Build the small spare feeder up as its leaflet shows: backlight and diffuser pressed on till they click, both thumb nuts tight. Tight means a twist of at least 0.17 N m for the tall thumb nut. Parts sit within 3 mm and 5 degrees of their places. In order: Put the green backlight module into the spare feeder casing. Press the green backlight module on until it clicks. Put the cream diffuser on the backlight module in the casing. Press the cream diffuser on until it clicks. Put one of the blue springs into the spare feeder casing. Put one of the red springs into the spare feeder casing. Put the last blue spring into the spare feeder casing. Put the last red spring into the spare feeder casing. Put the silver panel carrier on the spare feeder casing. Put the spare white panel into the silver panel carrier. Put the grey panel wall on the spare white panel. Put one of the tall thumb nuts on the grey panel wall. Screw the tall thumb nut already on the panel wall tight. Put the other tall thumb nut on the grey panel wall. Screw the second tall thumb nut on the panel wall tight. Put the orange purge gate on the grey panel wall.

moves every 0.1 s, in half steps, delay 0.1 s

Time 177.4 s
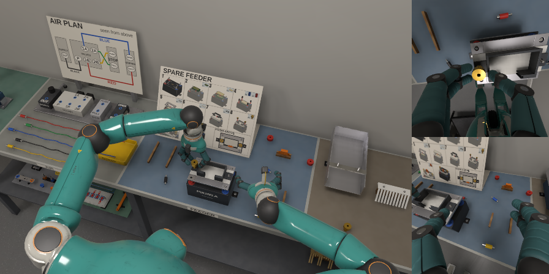C549 R538749419499557582600500502112t500434645i512564647m488564646e588698318 L485757443500600500592500460028t500523646i512478647m488478647e412703426

L499500502500394500500
L499500502499396502500
L499500502499394502500
L499500502501394503500
L499500504502394501500
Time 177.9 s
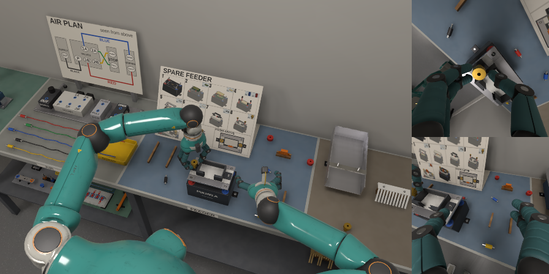C549 R538749419499557582600500502112t500434645i512564647m488564646e588698318 L485757443500600500585500553028t500523646i512478647m488478647e412702426

L499500502502394501500
L497500501500394500500
L498500499500394500500
L498500499499394502500
L498500499499394502500
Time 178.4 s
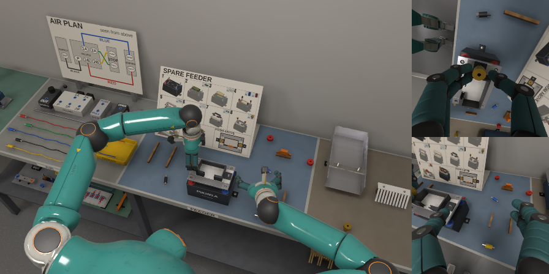C549 R538749419499557582600500502112t500434645i512564647m488564646e588698318 L484757444500600500492500600028t500523646i512478647m488478647e412700426

L498500499502396501500e498486499
L498500499502394501500
L498500499500394500500
L498500499500396500500
L499500497499400502500
